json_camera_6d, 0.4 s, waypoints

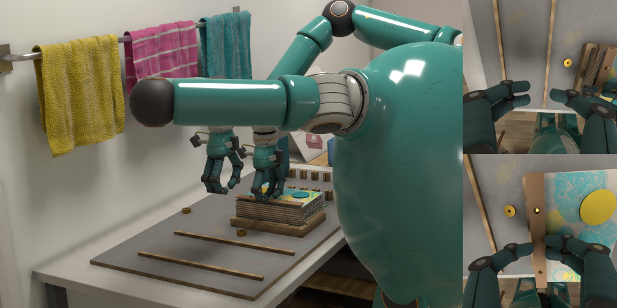R 93 116 1721, 7 97 25, 54 -25 81, 15, tips 0 -18 130, 12 14 131, -12 14 131. L -12 86 1598, 8 96 25, 54 -25 80, 27, tips 0 23 130, 12 -21 131, -12 -21 131. Base. Camera 655, -7 -96 -26
{"right": {"position": [0.093, 0.116, 1.721], "rotation": [-0.840, -0.082, 0.537, 0.539, -0.246, 0.806], "gripper": 0.015, "thumb": [0.000, -0.018, 0.130], "index": [0.012, 0.014, 0.131], "middle": [-0.012, 0.014, 0.131]}, "left": {"position": [-0.012, 0.086, 1.598], "rotation": [-0.839, -0.074, 0.539, 0.538, -0.254, 0.803], "gripper": 0.027, "thumb": [0.000, 0.023, 0.130], "index": [0.012, -0.021, 0.131], "middle": [-0.012, -0.021, 0.131]}, "base": [0.000, 0.000, 0.000]}

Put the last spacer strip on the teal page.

{"right": {"position": [0.093, 0.120, 1.723], "rotation": [-0.840, -0.083, 0.536, 0.539, -0.246, 0.806], "gripper": 0.000, "thumb": [0.000, -0.012, 0.127], "index": [0.012, 0.009, 0.128], "middle": [-0.012, 0.009, 0.128]}, "left": {"position": [-0.012, 0.086, 1.598], "rotation": [-0.839, -0.074, 0.539, 0.538, -0.254, 0.804], "gripper": 0.027, "thumb": [0.000, 0.023, 0.130], "index": [0.012, -0.021, 0.131], "middle": [-0.012, -0.021, 0.131]}, "base": [0.000, 0.000, 0.000]}
